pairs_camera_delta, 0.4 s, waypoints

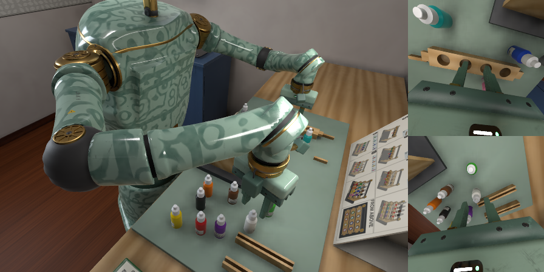R 109 146 492, -1 78 63, 68 47 -56, 36. L 318 -60 848, -2 78 63, -85 -34 40, 36. Base. Camera 1347, 2 -78 -63

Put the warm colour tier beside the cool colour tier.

R: position x=+0 y=+0 z=-1 rotation rx=-0.3 ry=-0.5 rz=-0.5 | L: position x=+0 y=+12 z=+10 | base forward=+0 left=+0 turn_left=+0.0
